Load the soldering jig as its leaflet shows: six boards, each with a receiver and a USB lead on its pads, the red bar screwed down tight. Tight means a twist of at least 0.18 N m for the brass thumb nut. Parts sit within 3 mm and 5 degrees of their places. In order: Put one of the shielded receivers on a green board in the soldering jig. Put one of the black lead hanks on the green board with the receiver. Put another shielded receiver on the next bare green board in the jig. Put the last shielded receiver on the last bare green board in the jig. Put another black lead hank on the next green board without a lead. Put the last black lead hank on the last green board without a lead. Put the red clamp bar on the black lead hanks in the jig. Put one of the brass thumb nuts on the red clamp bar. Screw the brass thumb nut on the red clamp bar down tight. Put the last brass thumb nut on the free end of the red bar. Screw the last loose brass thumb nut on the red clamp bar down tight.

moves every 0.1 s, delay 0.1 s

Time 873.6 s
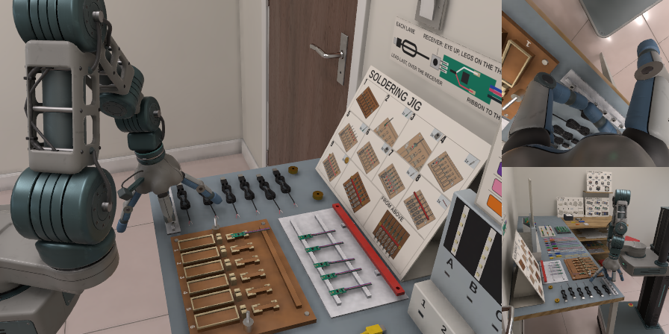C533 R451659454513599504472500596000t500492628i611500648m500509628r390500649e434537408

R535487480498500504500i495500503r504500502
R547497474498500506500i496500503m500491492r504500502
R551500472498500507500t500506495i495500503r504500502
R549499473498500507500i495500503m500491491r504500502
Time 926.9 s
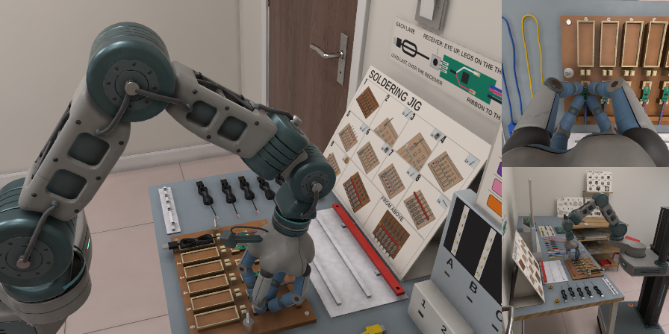C533 R504654387477597494546516587017t500481657i519500658m500516656r484500657e464546378

R501500500m500505501r494500501
Rm500505502r494500502
R501499500m500500501r496500502
R500497500r501500500
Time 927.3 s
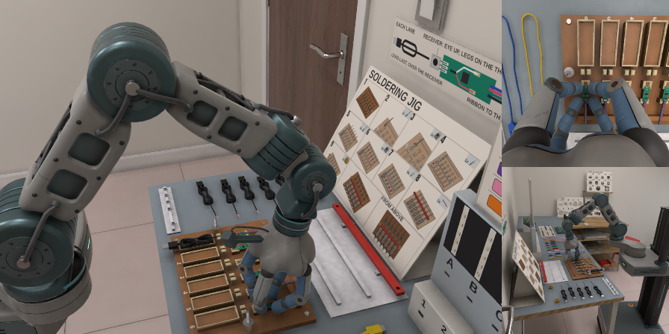C533 R504654387477597494546516587022t500481657i519500658m500521658r478500657e464546378

R500496500m500498500
R499495500
hold
Rr501500500
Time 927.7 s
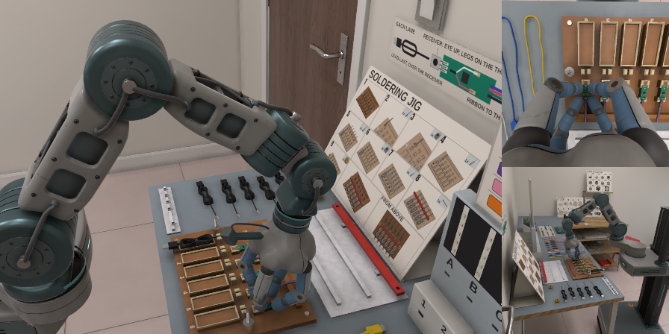C533 R504652387478597494546516587020t500481657i519500658m500520658r479500657e463546378

hold
hold
R500492501
R498483503
R493480508501495498500
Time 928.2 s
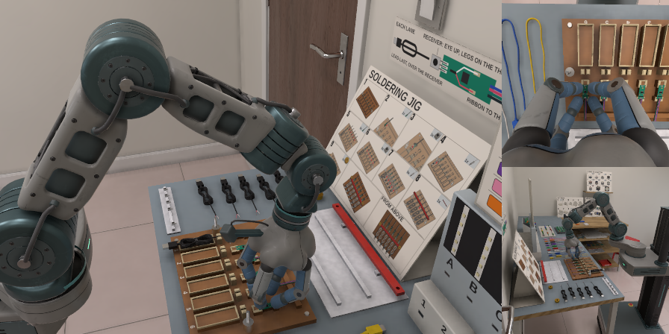C533 R504651387477597494546516587020t500481657i519500658m500520658r480500657e462545378

R487482514502489495500
R484486517502486494500
R484491518502487495500
R488496514502491497500
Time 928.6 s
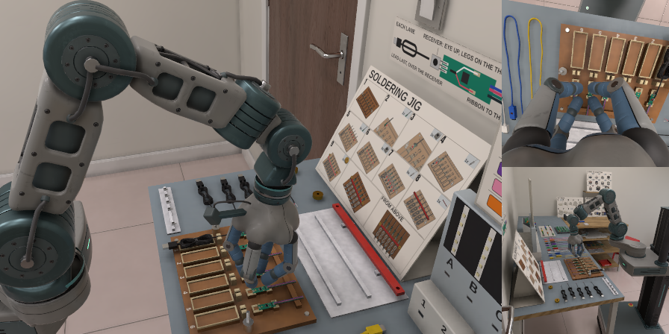C533 R499643394485599493532512594020t500481657i519500658m500520658r480500657e453540378

R492498508501494498500
R496499503
hold
hold
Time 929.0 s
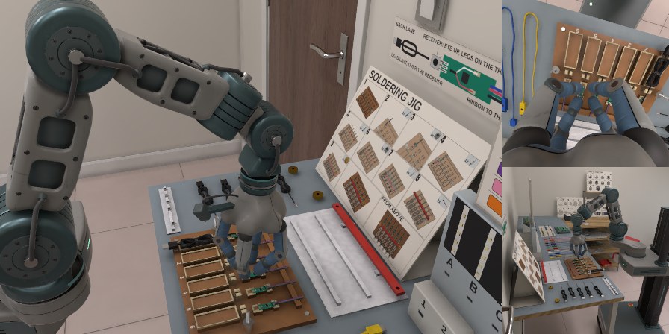C533 R496643397489599493525510596020t500481657i519500658m500520658r480500657e448538378

hold
Rt500499500i501500500r499500500
Rt500489504i516500505m500511504r485500505
Rt500465507i551500506m500534507r454500507
Rt500448504i577500496m500558503r416500492
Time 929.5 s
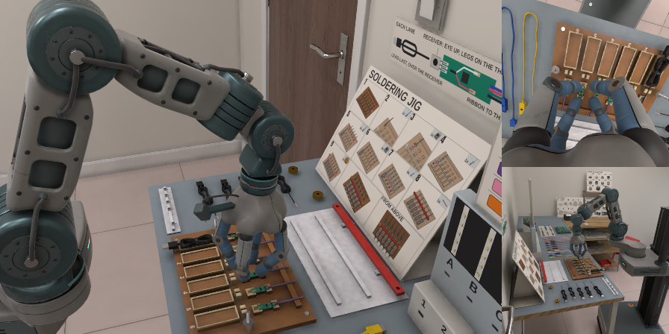C533 R496643397488599493526510596033t500473660i528500661m500526660r472500660e448538378

Rt500449498i578500482m500561496r418500480
Rt500461493m500543493r447500479
Rt500478494i525500486
Ri514500490m500508497r487500490
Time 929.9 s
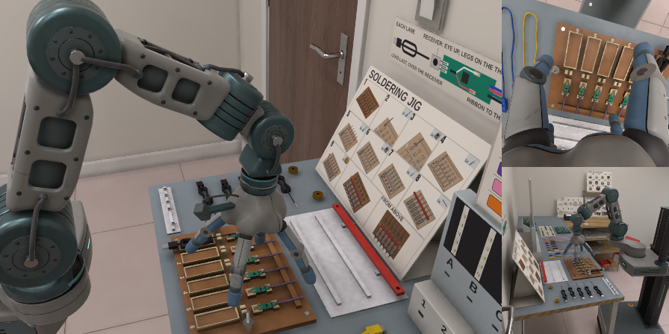C533 R496643397488599493526510596157t500413659i611500649m500589660r387500647e448538378

Ri511500491
R499500501t500505500m500495499r493500495
R495501506501498499500t500512500m500488500
R489502513501496498500t500511500
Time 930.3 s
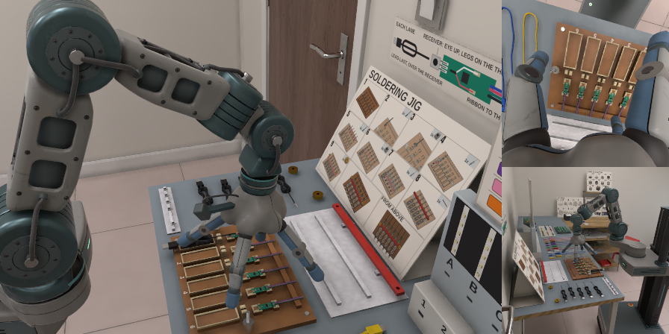C533 R496643397489599493525509596160t500411658i623500639m500590658r377500639e448538378

R485503517501494498500t500511499m500489499
R483503519501494498500t500511500m500490500
R483503519501494497500t500511500m500489500
R483503520501494497500t500512500m500489500
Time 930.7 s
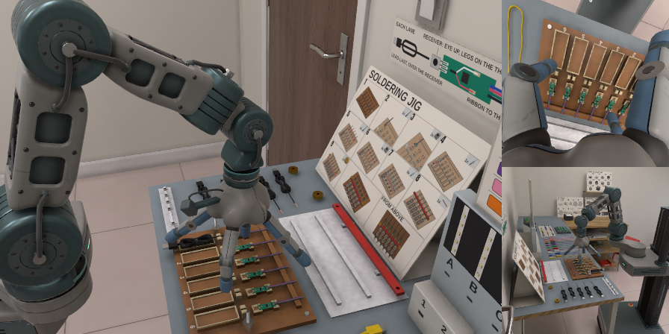C533 R490644405493600494518507598130t500427658i624500638m500576658r376500638e445536379

R483504520501494498500t500511500m500489500
R483504519501494498500t500512500m500489500
R483503519502493498500t500512500m500489500
R482503519502493498500t500512500m500489500
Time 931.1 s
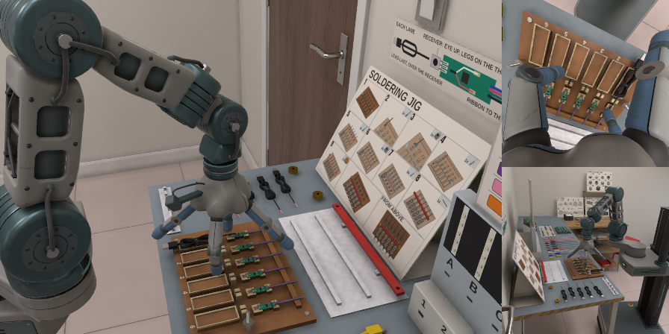C533 R483646413497600495509506599102t500442658i624500638m500562658r376500638e441535382

R483504520501494497500t500512497m500488500
R483504520501494497500t500512487m500488500
R483503519501494498500t500511480m500488490
R483503519502494498500t500512475m500487479
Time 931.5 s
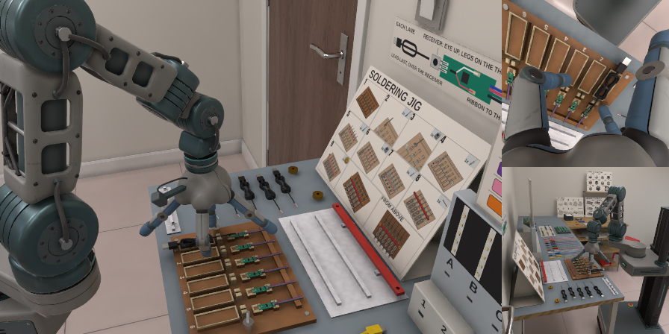C533 R475647422502600496499504600071t500458649i624500638m500548658r376500638e438534384

R483504520502494498500t500511483m500487472
R482504520501494498500t500511491m500489479
R483503519501494497500t500509497m500490488
R483503519501494497500t500513499m500490495
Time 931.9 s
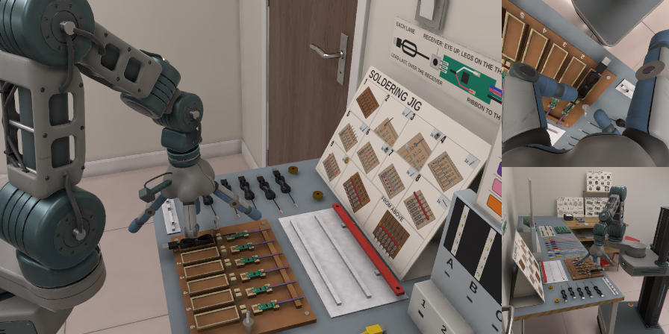C533 R468649430506600498491502600040t500473628i624500638m500532630r376500638e436534387

R482504519501493498500t500512500m500488499
R483504520501493498500t500505500m500487499
R483504519502494498500m500496500
R483504519502494498500t500503498i499500501m500498497r501500501
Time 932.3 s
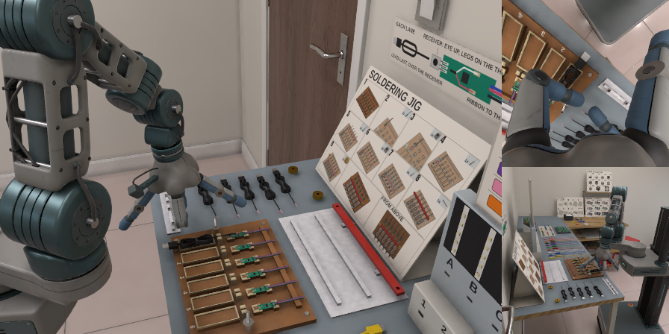C533 R461650439510600500481501598015t500484628i624500638m500518628r376500638e435534392

R484505518501494498500t500503500i500500499m500496500r501500500
R486506516501494497500t500501499i499500500m500496498r501500501
R490507511501496498500t500502497i495500504m500494496r505500504
R494508507t500501500i501500500m500499500r499500499e498505507
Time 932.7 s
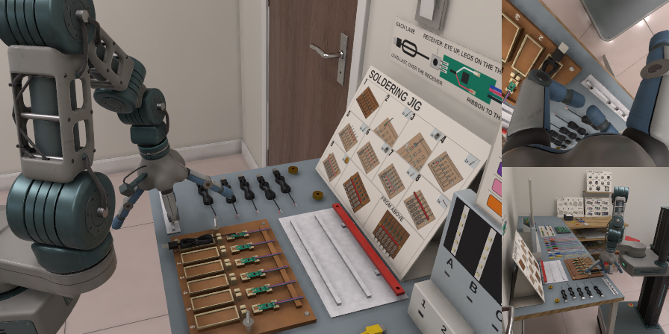C533 R455653446513599503473501596010t500486626i623500639m500515626r377500639e434534397

R497508503t500502499i500500501m500498499r502500502
R498508501t500498502i503500498m500502503r497500497
Rt500500501i499500500m500499500r500500501
Rt500499502i501500499m500502502r498500498
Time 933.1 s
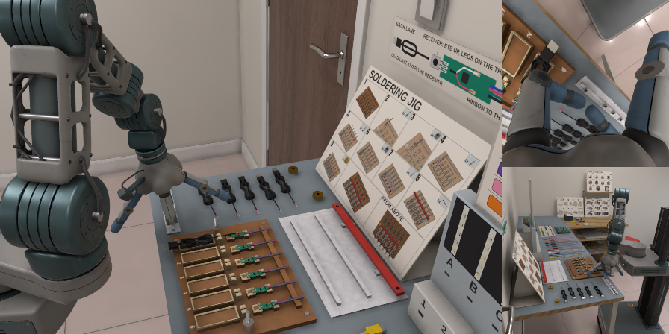C533 R454656448514599503472501596008t500487626i623500639m500514626r378500639e434536400

R500500499t500501500i499500500m500499500r501500500
Rt500499501i502500499m500500502r499500499
R500501500500499500500
R500507499m500500501
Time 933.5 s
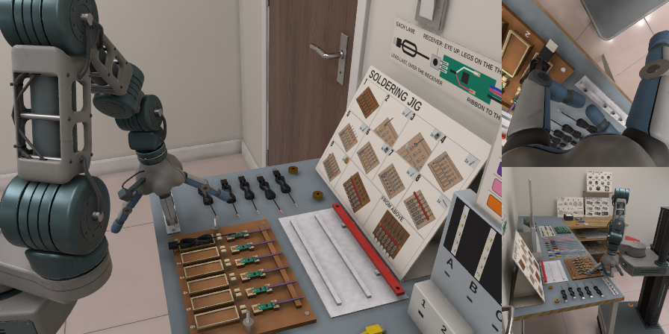C533 R454656448513599504472500596008t500487627i623500639m500514627r377500639e434536401

R501514498
R501515498
R500513498
R500510498
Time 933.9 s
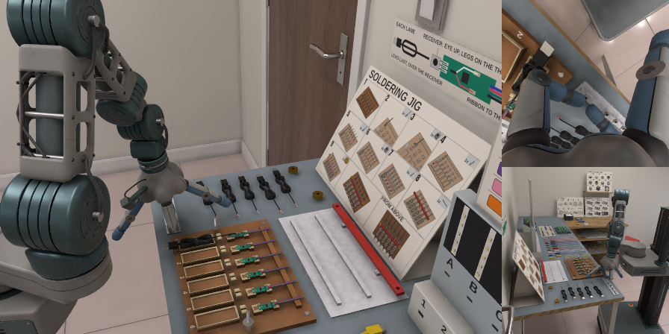C533 R454661447513599503472500596009t500486628i624500638m500514628r376500638e435538404

R500507500
R500503500
R500501500
hold
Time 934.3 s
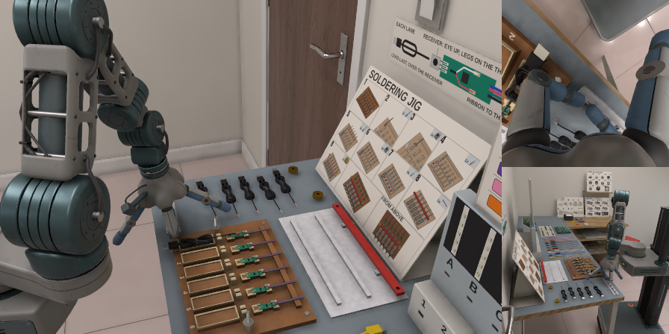C533 R454664447513599504472500596009t500486628i624500638m500514628r376500638e435539407

hold
Rt500505500m500495500
hold
Rt500505500m500495500
hold
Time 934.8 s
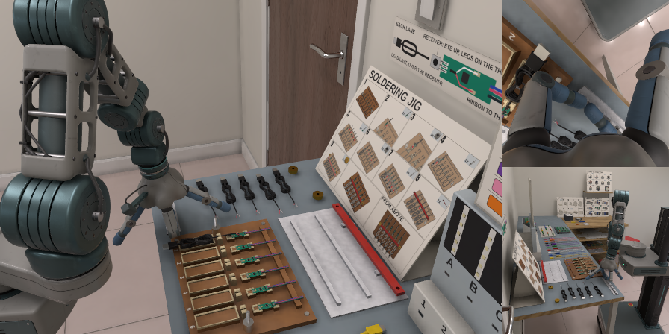C533 R454664447513599504472500596001t500490628i624500638m500510628r376500638e435539407

Rt500501498i499500501m500498498r502500502
Rt500502497i495500504m500497496r507500506
Rt500501498i493500506m500498497
Rt500502499i493500506m500497498r507500505
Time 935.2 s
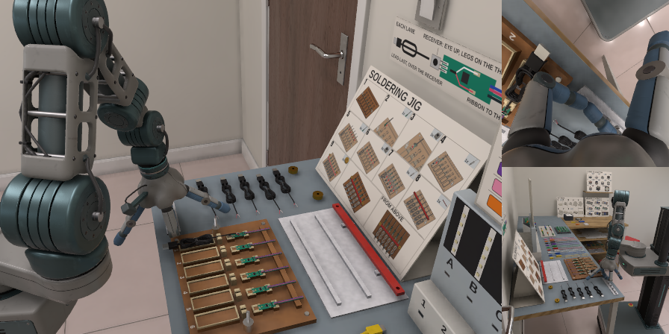C533 R454664447513599504472500596000t500491627i621500641m500509627r380500642e435539407

Ri493500505r507500505
Ri493500505r507500505
Ri493500505r507500505
R500499500t500503498i493500505m500496497r507500505
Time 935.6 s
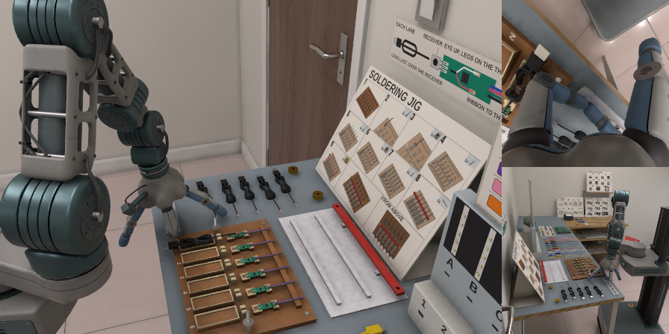C533 R454664447513599504472500596000t500491627i613500647m500509627r388500648e435539407

R500491500t500504497i494500504m500494495r507500504
R501481500t500504496i497500502m500493494
R506472497500500501500t500505496i498500501
R513471492500500502500i498500501m500492493r503500501
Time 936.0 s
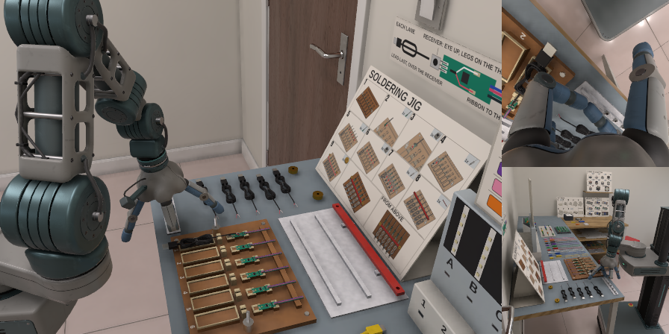C533 R454660447513599504472500596000t500492628i607500651m500509628r395500652e434537403

R528481482499500504500t500505495i498500501m500492492r503500502
R542492473498500505500i497500502m500491492r503500502
R550499469497500506500t500506495i496500502r503500502
R550500469498500507500
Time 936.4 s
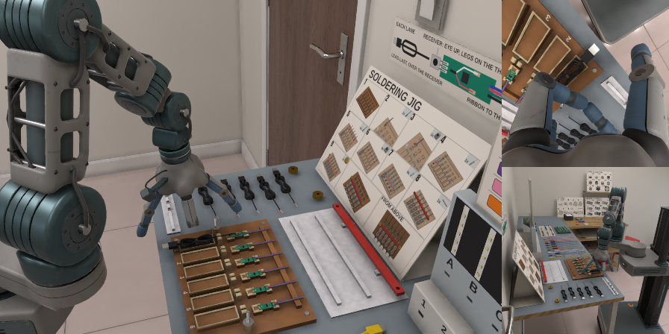C533 R467652438507600502471500596000t500492628i604500653m500509628r399500654e437535393

R545500471498501506500m500491491r503500501
R539500475498501504500i497500501
R527500483499500503500
R516500490i497500501
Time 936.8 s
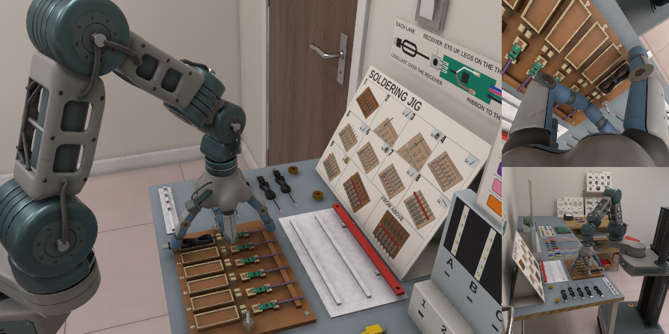C533 R484652427499600500472500596000t500492628i600500654m500509628r402500655e446538390

R507499495
R502499499
hold
hold
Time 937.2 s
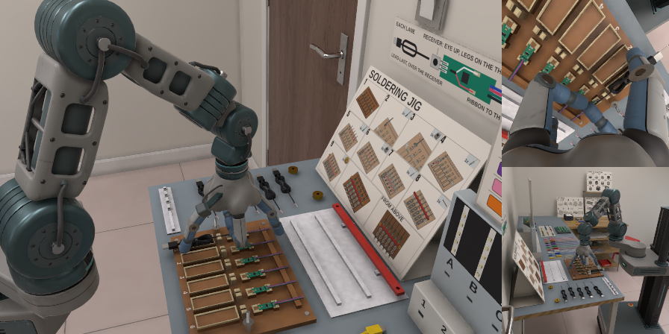C533 R488652424498600500472500596000t500492628i597500656m500509628r402500656e448539389

hold
Rt500505495i508500496r492500496
Ri509500495r491500495
Ri509500495r491500495
Ri508500495r492500495
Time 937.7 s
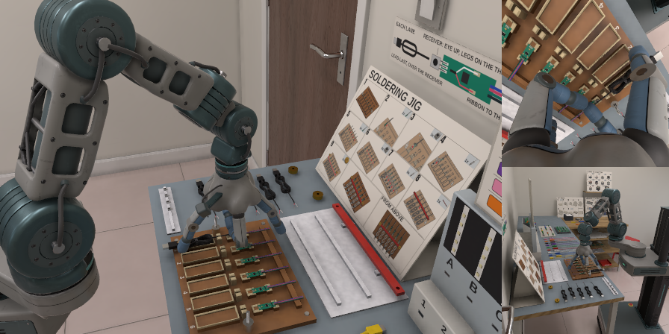C533 R488652424498600500472500596000t500492628i603500653m500509628r397500653e448539389

Ri508500495r492500495
Ri508500494r492500494
Ri508500494r492500494
Ri508500494r492500494
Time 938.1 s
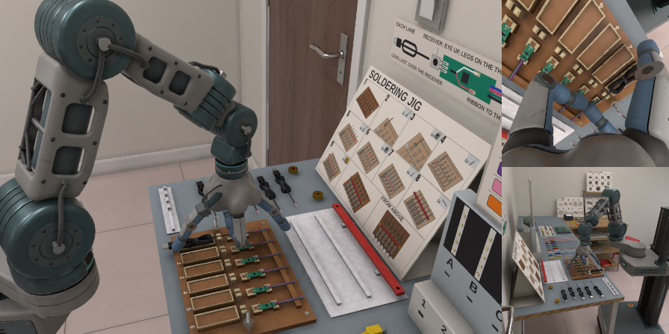C533 R488652424498600500472500596000t500492628i612500647m500509628r387500647e448539389

hold
hold
R500507500499500501500
R500514500
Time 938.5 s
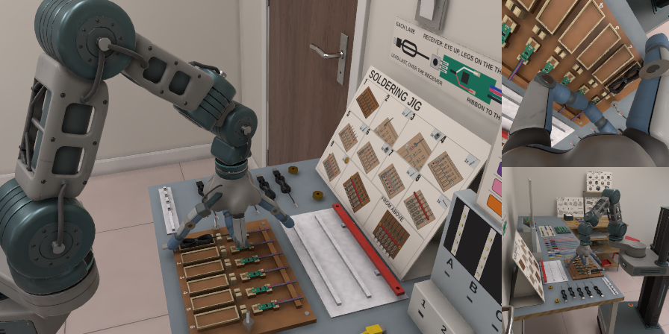C533 R488652424498600500472500596000t500492628i620500641m500509628r380500641e448539389

R500519501
R500518501
R500514500
R500510500
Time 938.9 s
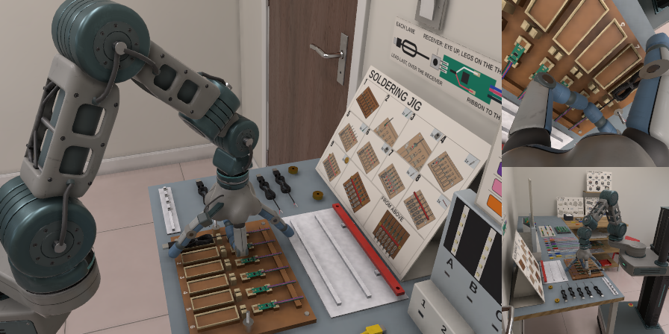C533 R488659425497600499472500596000t500492628i620500641m500509628r380500641e452541393

R500507500e502505500
R500505500
hold
hold
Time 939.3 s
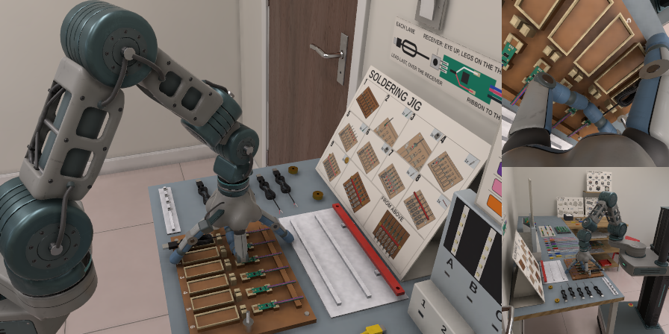C533 R488662424497600499472500596000t500492628i620500641m500509627r380500641e453543394

hold
Rt500503497i503500497m500495496r497500497
Rt500501500i501500500m500500501r501500500
Rt500498500i499500501m500502500r501500501
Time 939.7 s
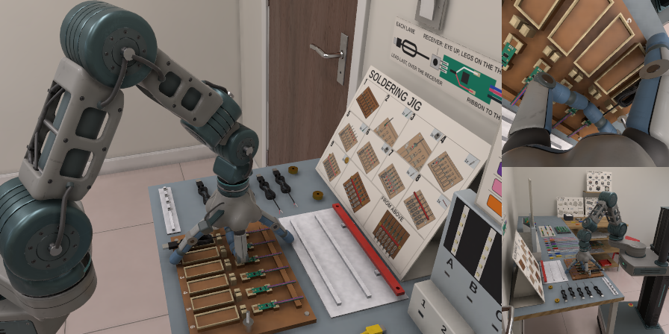C533 R488662425497600499472500596000t500491628i621500640m500509627r379500640e453543394

Rt500495500m500505500
Ri499500500m500504500r499500500
Ri502500498r498500498
Ri503500497r497500498
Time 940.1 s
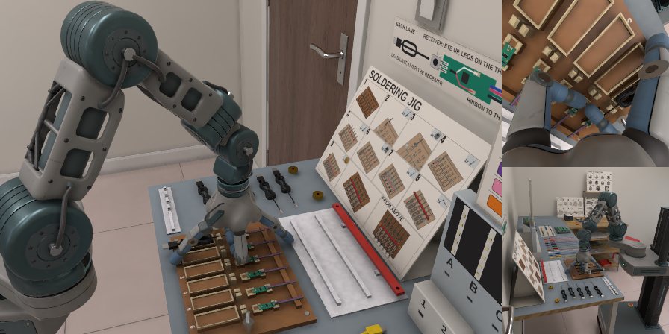C533 R488662424497600499472500596006t500487628i620500641m500512627r380500641e453543394

Ri502500498
R499500500r498500499
R497500499i502500499
R497500498
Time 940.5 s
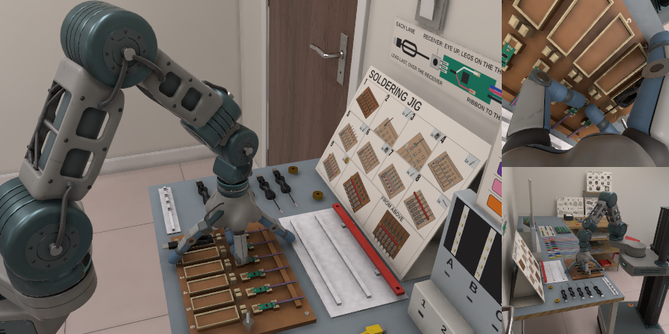C533 R488662425497600499472500596008t500487628i622500639m500513628r376500638e453543394

R499500498
R502500498
R504500497
R506500497
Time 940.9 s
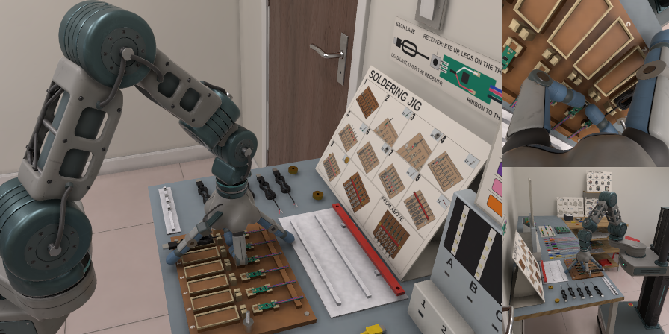C533 R487662424497600499472500596008t500487628i624500638m500513628r376500638e453543393

R508500498
R506500499
R503501498
R501500499
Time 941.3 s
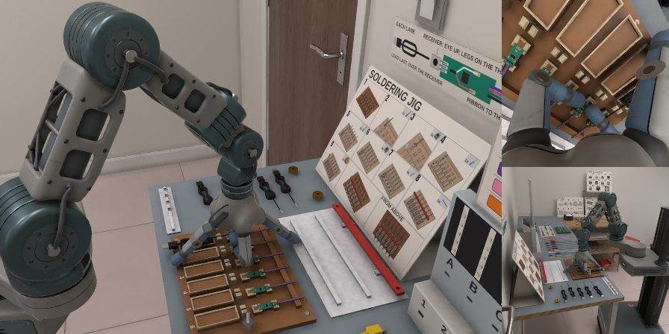C533 R490662423497600499471500596009t500487628i624500638m500514628r376500638e454543393

R500500502
R498497503m500498499
R496493503
R495488502
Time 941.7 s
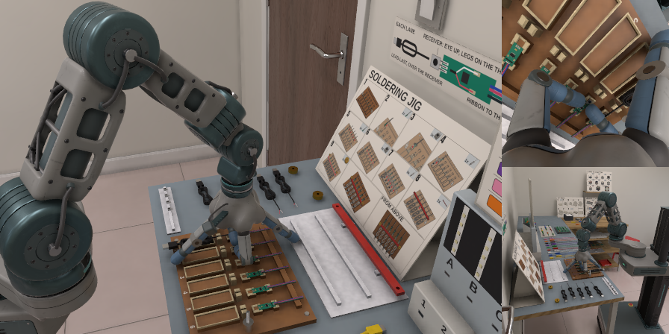C533 R490661424497600499472500596008t500487628i624500638m500513628r376500638e454543393

R496484501
R497485501m500501500
R498489500500500501500
R499494500
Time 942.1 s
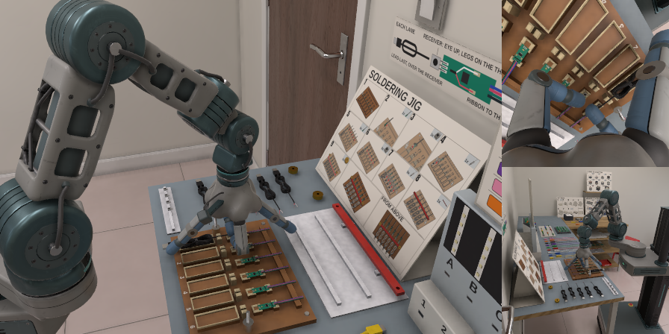C533 R488655424497600499472500596008t500487628i624500638m500513627r376500638e451541391

hold
hold
hold
R494496506500500499500
R486492513501500498500
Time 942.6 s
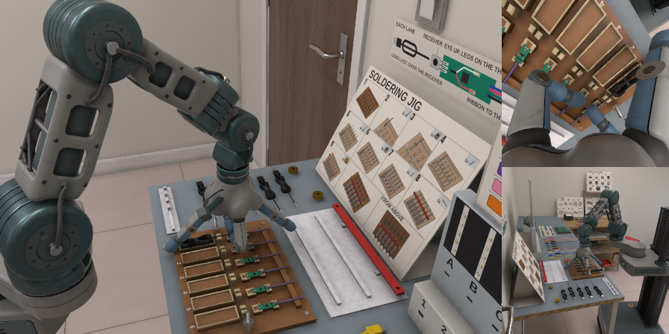C533 R488654424496600499472500596008t500487628i624500638m500514628r376500638e450540391

R475493524501500497500
R465497532501500496500
R458500539501500495500
R455500541502500495500
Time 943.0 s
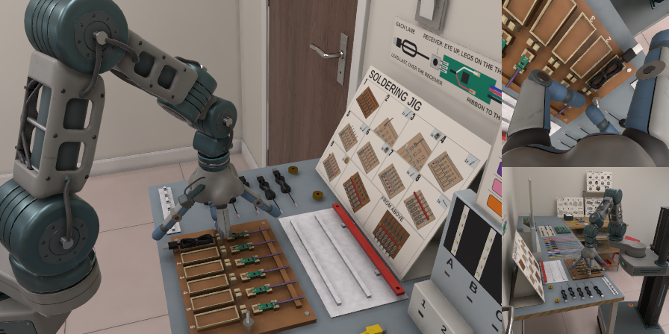C533 R478652434501600500472500596008t500486628i624500638m500514628r376500638e444538393

R455500542502500495500
R456500541502500495500
R460503537502500495500
R466505531502500496500
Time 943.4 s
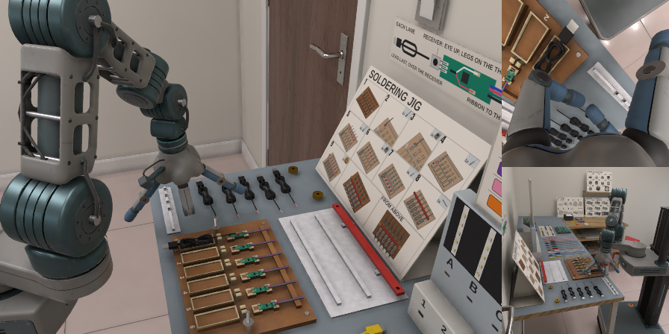C533 R459652452509600502472500596008t500486628i624500638m500514628r376500638e437536402

R479509519501500498500
R490511509
R497508502
hold
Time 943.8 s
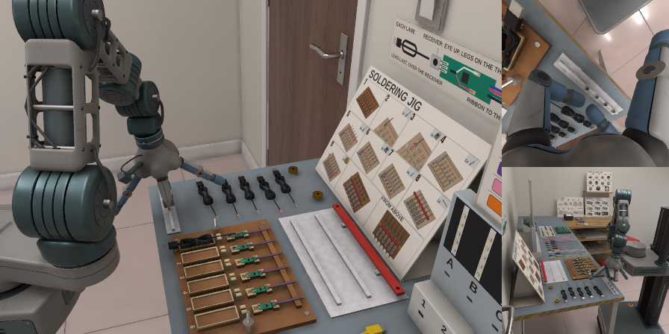C533 R450656461513599504473500596009t500487628i624500638m500514628r376500638e434538411

hold
hold
R500507499
R500514498
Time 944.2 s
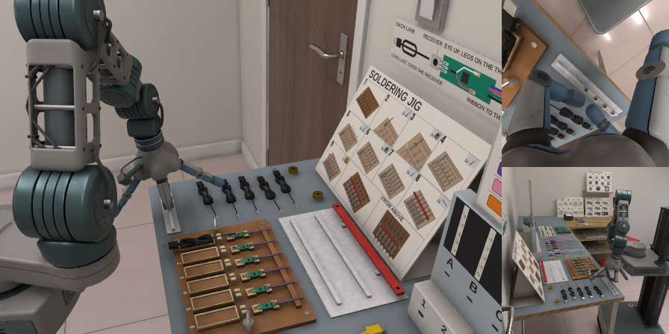C533 R450656461513599504472500596009t500487628i624500638m500514628r376500638e434538411

R500516498
R500513499
R500510499
R500507499
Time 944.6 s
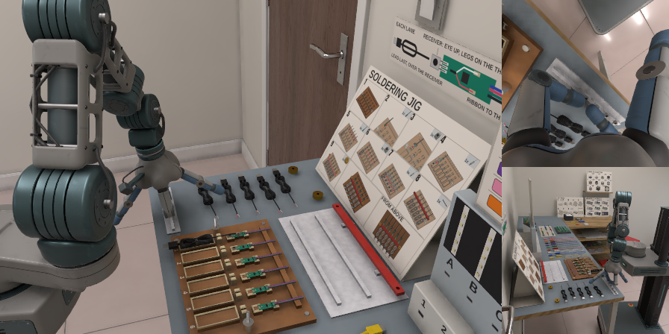C533 R450662460513599504472500596009t500487628i624500638m500514628r376500638e434540415

R500504500e500504501
Re499504497
hold
hold
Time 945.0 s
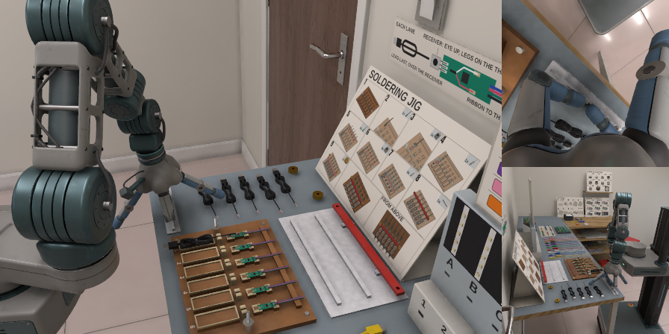C533 R450664460513599504472500596008t500487628i624500638m500514628r376500638e434542416

Rt500505500m500495500
hold
Rt500505500m500495500
Rt500504500m500495500
